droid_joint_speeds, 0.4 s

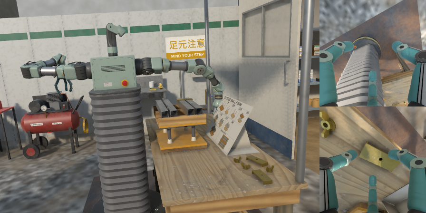R joints 62 88 -119 53 -62 55 -74, 187 -763 19, 0 1 -100, -99 -13 0, 70, tips 0 -43 146, 37 21 147, -37 21 147. L joints 106 82 -90 121 -126 128 -2, 350 422 315, 0 0 -100, 100 6 0, 84, tips 0 50 147, 43 -25 147, -43 -25 147. Torso joints 427. Base. Camera -1628 -125 537, 97 -9 -21, -11 -99 -7

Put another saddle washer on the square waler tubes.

[-0.01, -0.01, -0.01, -0.02, 0.02, 0.01, -0.02, 0.50, 0.000, 0.000, 0.000, 0.000, 0.000, 0.000, 0.000, 0.000, 0.000, 0.00, 0.00, 0.00, 0.00, 0.00, 0.00, 0.00, 0.41, 0.000, 0.000, 0.000, 0.000, 0.000, 0.000, 0.000, 0.000, 0.000, 0.000, 0.000, 0.000, 0.000]
